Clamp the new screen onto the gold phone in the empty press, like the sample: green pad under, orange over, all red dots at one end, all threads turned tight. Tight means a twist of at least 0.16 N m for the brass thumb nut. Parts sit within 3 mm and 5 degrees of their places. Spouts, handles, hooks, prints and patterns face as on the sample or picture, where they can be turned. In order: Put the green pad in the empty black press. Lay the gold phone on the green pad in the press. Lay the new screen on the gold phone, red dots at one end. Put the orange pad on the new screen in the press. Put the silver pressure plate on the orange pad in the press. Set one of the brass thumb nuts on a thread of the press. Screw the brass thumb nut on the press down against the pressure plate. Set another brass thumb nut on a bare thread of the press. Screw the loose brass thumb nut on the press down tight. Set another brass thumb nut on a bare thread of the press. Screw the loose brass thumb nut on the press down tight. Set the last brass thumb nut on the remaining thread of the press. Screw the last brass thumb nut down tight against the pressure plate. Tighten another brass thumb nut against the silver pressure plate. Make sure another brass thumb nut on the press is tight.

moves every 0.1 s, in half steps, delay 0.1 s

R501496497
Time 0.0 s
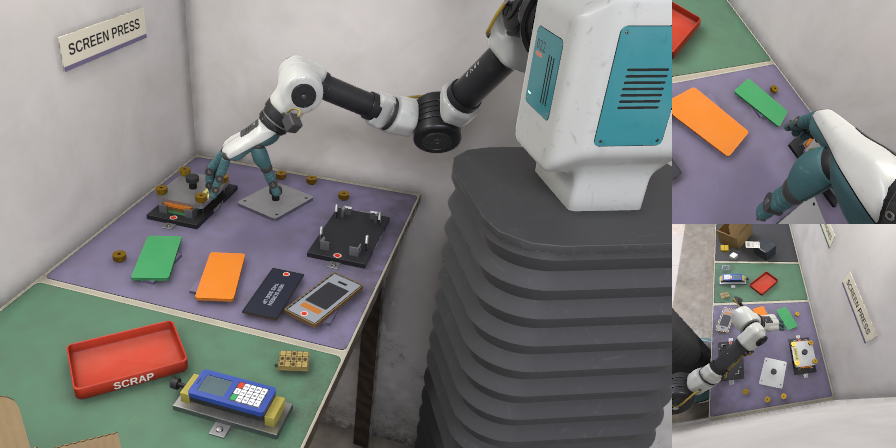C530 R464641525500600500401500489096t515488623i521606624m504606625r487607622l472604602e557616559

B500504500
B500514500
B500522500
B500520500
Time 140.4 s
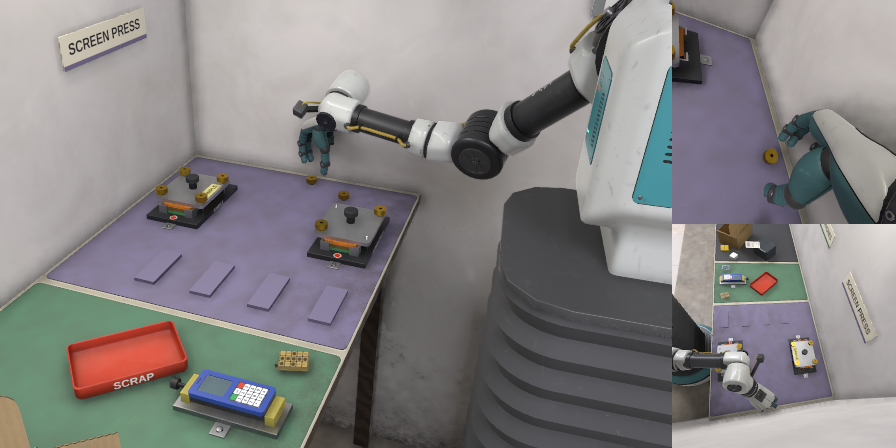C530 R495658591501600499449501586059t515510624i524583625m506584625r490540566l479539560e570610519

R501512497
hold
R501496497500502500500
hold
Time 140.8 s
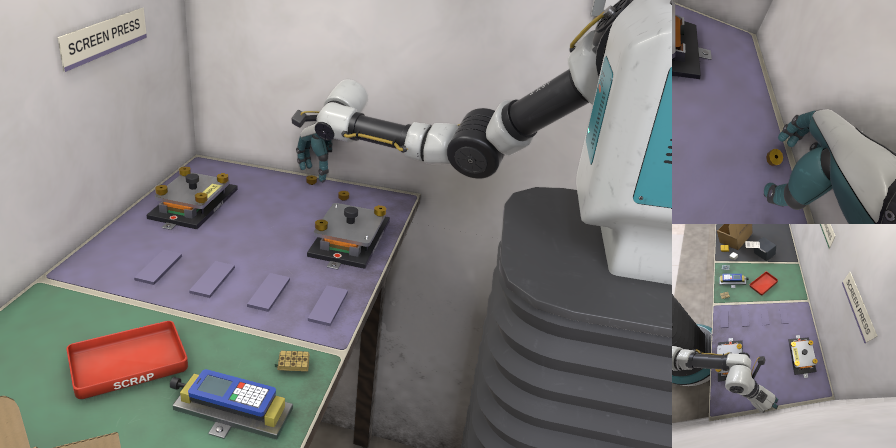C530 R495661592500600500449500586059t515510624i524583625m506584625r490540566l479539560e570610519

R501496497500500500500
R501502497
R503514496
R503526496
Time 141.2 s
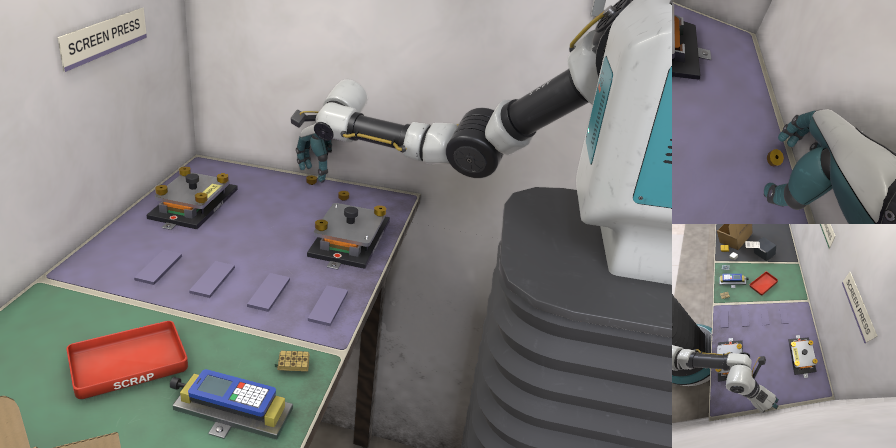C530 R495661592500600500449500586059t515510624i524583625m506584625r490540566l479539560e569610519

R503526496
R501518497
hold
hold
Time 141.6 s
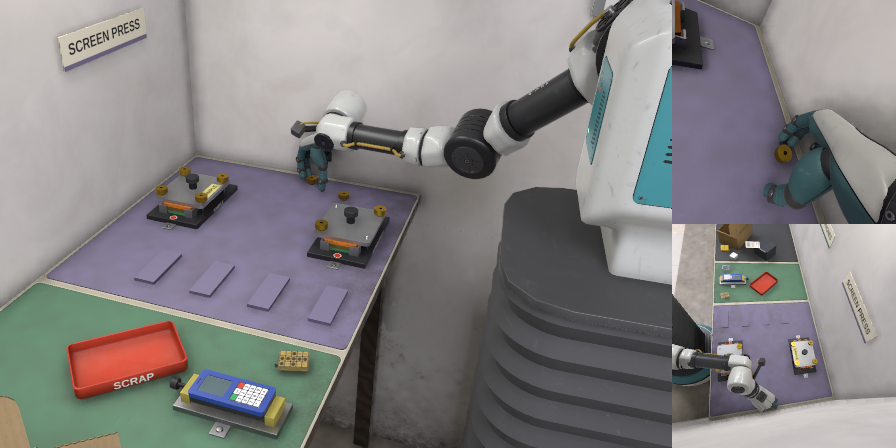C530 R495667591500600500449501586059t515510624i524583625m506584625r490540566l479539560e568610518

Rt500505500i500496500m500497500
Rt500513500i500488500m500488500
Ri500488500
Rt500502500i499500500m500496500
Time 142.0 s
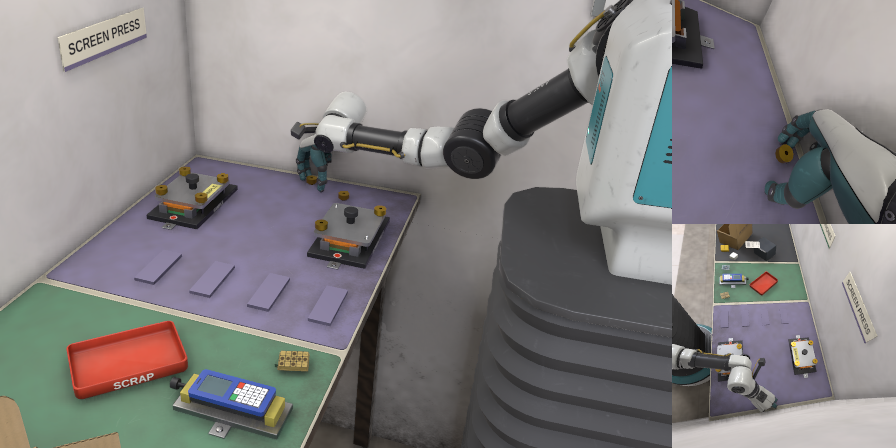C530 R495667591500600500449500586044t515517624i524576625m506577625r490540566l479539560e568610518

Rt501500500i500502500m500503500r500500499l500500499
Rt501509499i500496499m500497499r500500497l500500498
Rt501515498i500490499m500493499l501500497
Rt500500501i500498500m500499500r500500501l500500501
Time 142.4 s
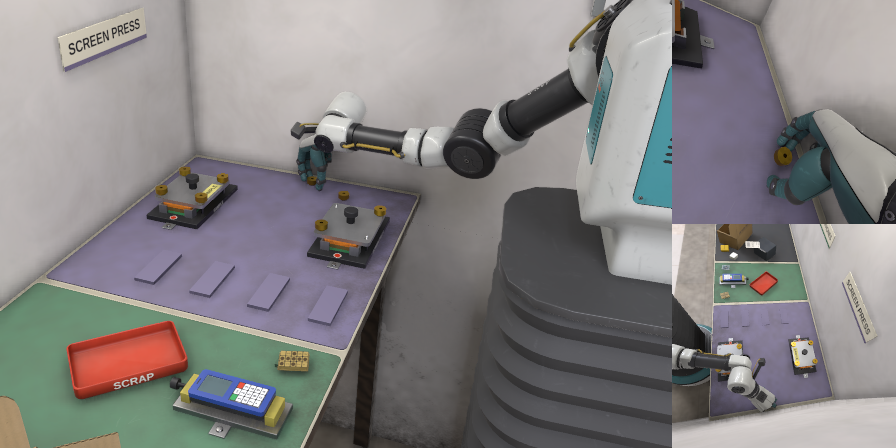C530 R495667591500600500449500586039t515521624i524574625m506576625r490540565l479539559e568610518

Rt500496501m500501501
Ri500501501m500499501
Rt500499500
hold
